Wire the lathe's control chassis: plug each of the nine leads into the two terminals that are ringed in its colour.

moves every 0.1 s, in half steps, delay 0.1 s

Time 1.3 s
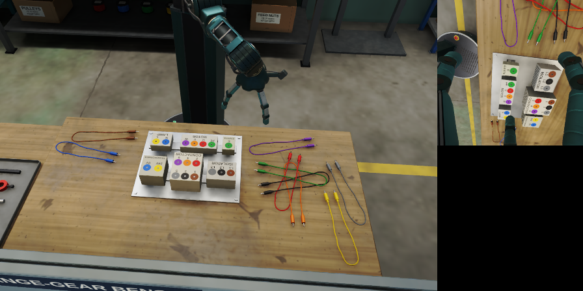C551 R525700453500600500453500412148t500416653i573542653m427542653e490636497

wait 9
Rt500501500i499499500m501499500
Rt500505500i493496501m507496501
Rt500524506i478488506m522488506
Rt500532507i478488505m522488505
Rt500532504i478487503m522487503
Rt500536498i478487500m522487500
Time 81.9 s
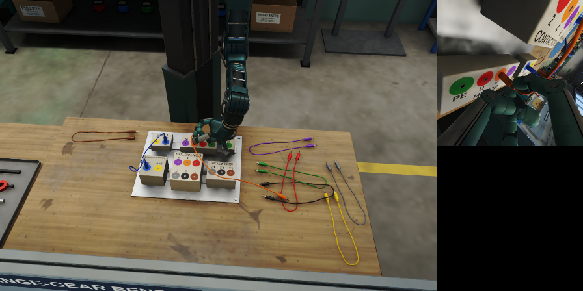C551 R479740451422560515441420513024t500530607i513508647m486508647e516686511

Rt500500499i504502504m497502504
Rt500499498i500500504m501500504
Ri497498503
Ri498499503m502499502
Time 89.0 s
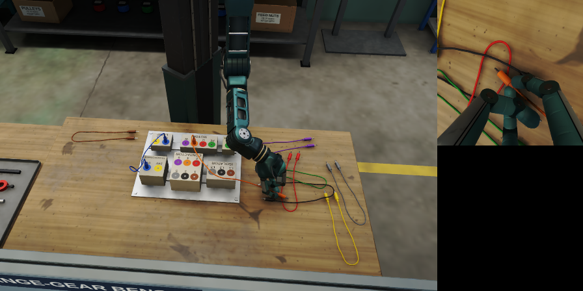C551 R549754403531590471410537521016t500529604i510506651m492505650e515687486

R500468500
R500466500t500500499
R500476500
hold
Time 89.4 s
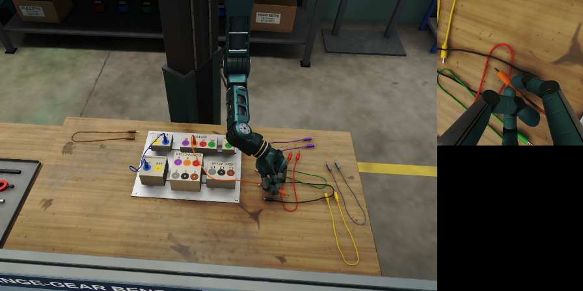C551 R549748403531590471410537521017t500530606i510506651m492505650e515688488

hold
hold
hold
R500482500
R492460503504500502500
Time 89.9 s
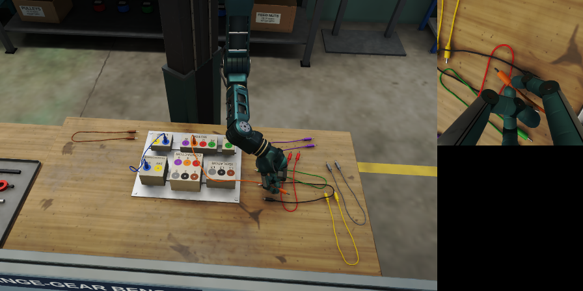C551 R549747403531590471410537521016t500529605i510506651m492505650e515688488

R464446508517502511500
R431444515530506522500
R405450521544512531500
R391460523553518538500
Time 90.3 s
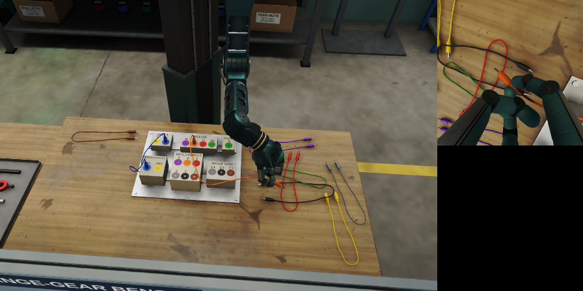C551 R541737405523595480407528526016t500529605i510506651m492505650e515687487

R391468521559526544500
R399472519559532546500
R405474519557536546500
R409476518553540546500
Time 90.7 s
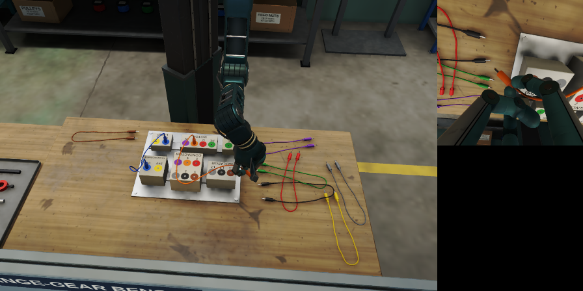C551 R519730410494598517411487545016t500529605i510506651m492505650e513685472

R409480516547544547500
R407482516543548547500
R401482517541550549500
R395484521539550549500
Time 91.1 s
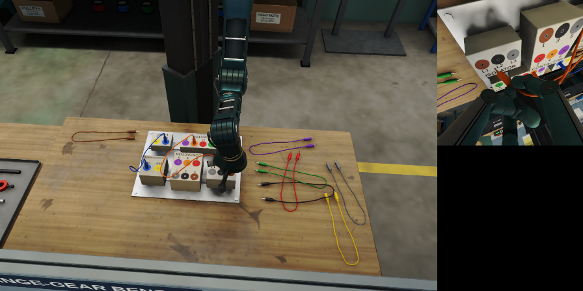C551 R499725415476581554440444557016t500529605i510506651m492505650e510680458

R393486525533544544500
R398492529526536534500
R431512521515522521500
R469528510
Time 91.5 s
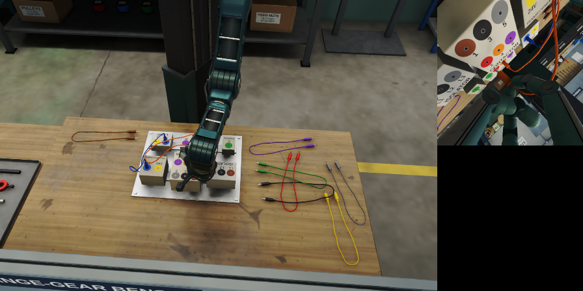C551 R477722421478557579480418553016t500529605i510506651m492505650e503673448

R494524502
R502510500
hold
hold
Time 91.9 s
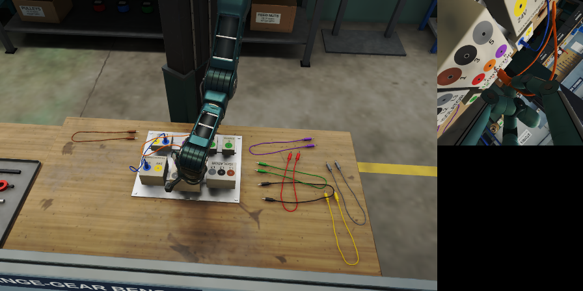C551 R473726422478554582485416551016t500529605i510506651m492505650e501672447

hold
R498502502492500499500
R498504506486500499500
R498506506488500499500
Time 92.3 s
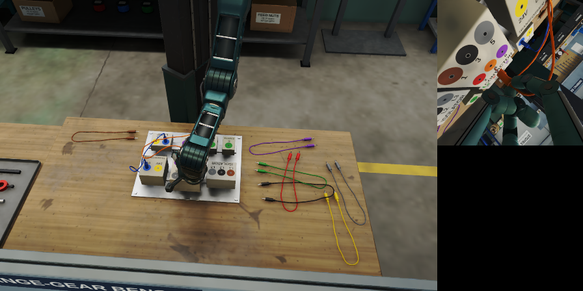C551 R473726422478556580484417553016t500529605i510506651m492505650e502673448

R500506502
R500510500
R500512498
R500510498
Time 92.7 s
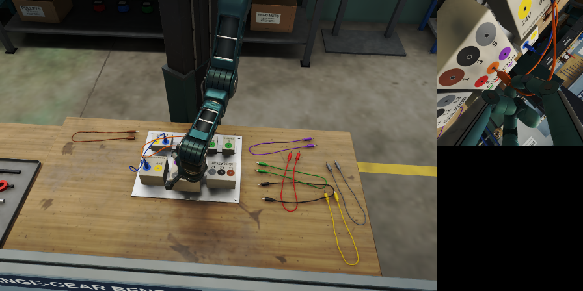C551 R473728423479560577484420558016t500529605i510506651m492505650e502675451

R500508500
hold
hold
hold
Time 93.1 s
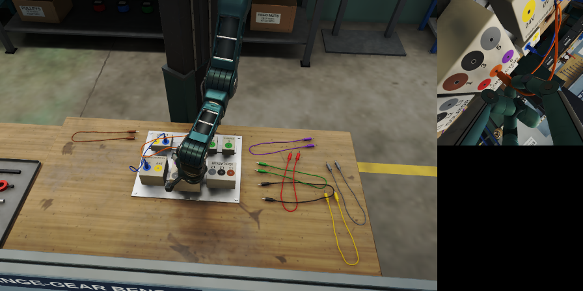C551 R473729422479560577484420558016t500529605i510506651m492505650e502674451

hold
R500510500
R500516502
R500520502
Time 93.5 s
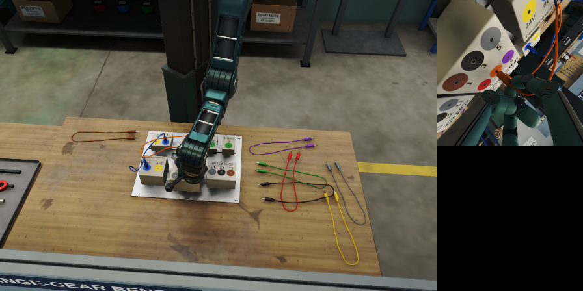C551 R473730422479560577484420558017t500529605i510506651m492505650e502674451

R500522502
R500518500
hold
R500504500t500500502
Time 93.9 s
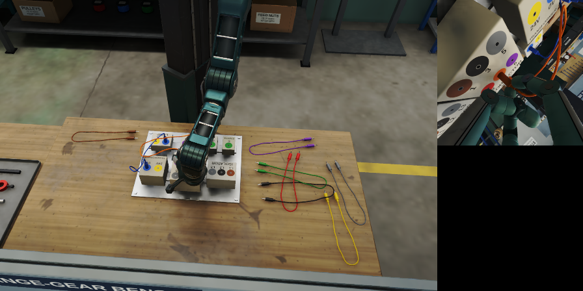C551 R473732422479560577484420557017t500529605i510506651m492505649e502674450

R500496500
hold
Rt500500498
R500498502
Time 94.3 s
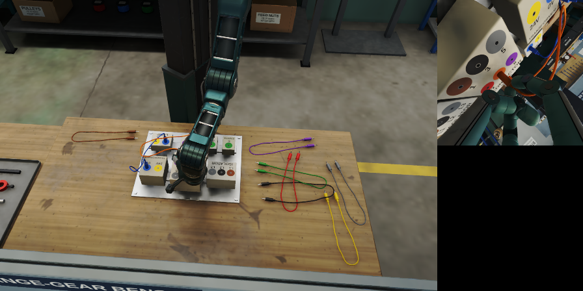C551 R473731422479560577484420558017t500529607i510506651m492505649e502674451

hold
hold
Ri505503499m495503499
Rt500500501i509505499m491505499
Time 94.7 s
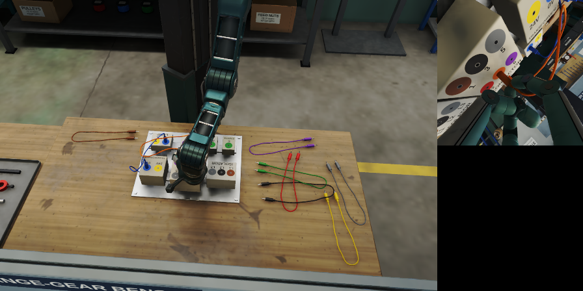C551 R473731422479560577484420558016t500529605i510506651m492504649e502675451

Rt500500502i509505499m491505499
Ri509505500m489506500
R500500500i502501502m495503503
Ri499499502m499500503
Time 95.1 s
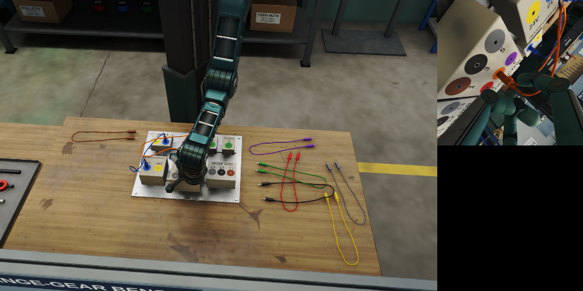C551 R473731423479560577484420558030t500529606i519511649m483510648e502675451

Rt500500498i497498502m502499503
hold
Rm502499501
hold
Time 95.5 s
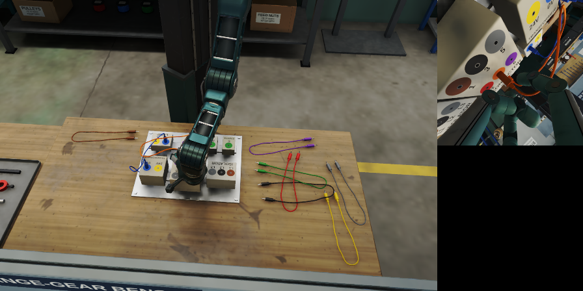C551 R473731422479560577484420558030t500529605i517510652m483510652e502674451

Rt500500501
hold
R500498498t500500502
R503486488
R508472473500498500500
R513450459500490498500
R521438454500478498500
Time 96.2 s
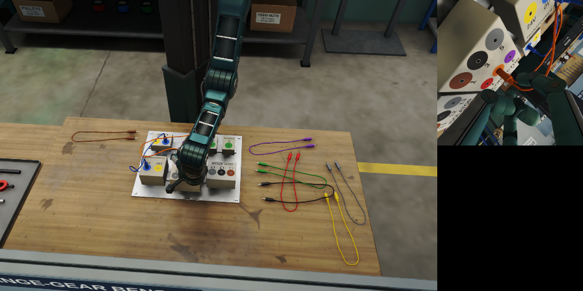C551 R474728420478560577483420558029t500530607i517510652m483510652e502673449

R540456463498456496500
R557484480496436494500
R562502492496424494500
R556506494494422494500
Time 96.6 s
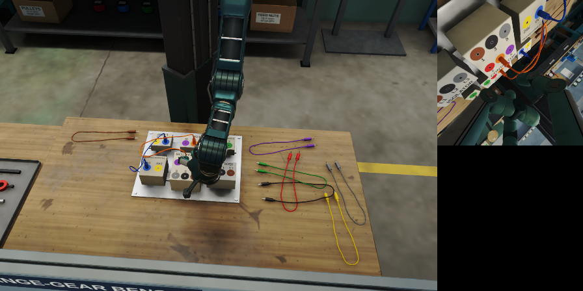C551 R481720412459562567465422551029t500530607i517510652m483510652e508674448

R550508493494422494500
R544508493496424496500
R540508495498424498500i500500501
R538508499500424500500
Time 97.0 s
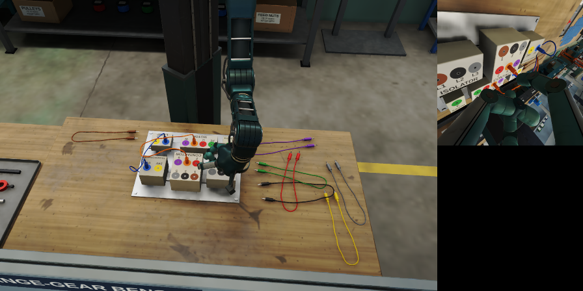C551 R491721410432566532439425527029t500530607i517510652m483510652e517681461

R538508499500422500500
R536508498500422502500
R534508498500424504500
R534508498502424504500
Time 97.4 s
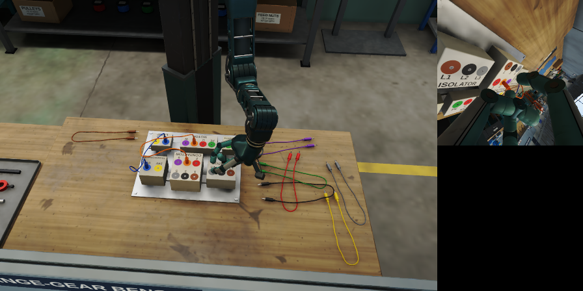C551 R499723408426566490435425490029t500529607i517510653m483510652e519686476

R532508496502422506500
R530508494505422508500
R530508494505424510500
R532508494507424512500
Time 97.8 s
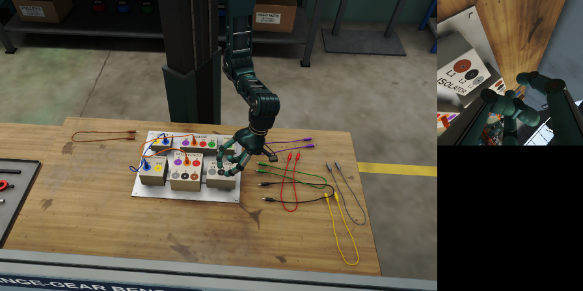C551 R506724406439564452453423457029t500530607i517510653m483510652e517688489

R532508494509424513500
R530508494511424515500
R530510494513426515500
R532510492515426515500
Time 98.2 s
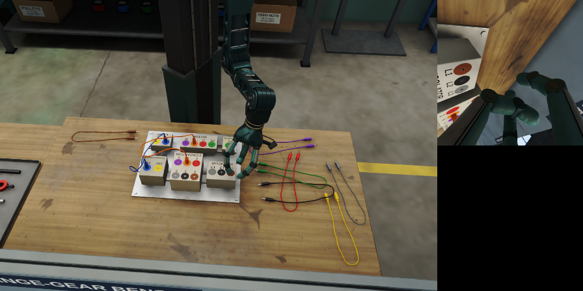C551 R513726404467563430491424436029t500529607i517510653m483510652e515688497

R531510490517426515500
R531510490519426517500
R533512488523426516500
R535512488527428514500
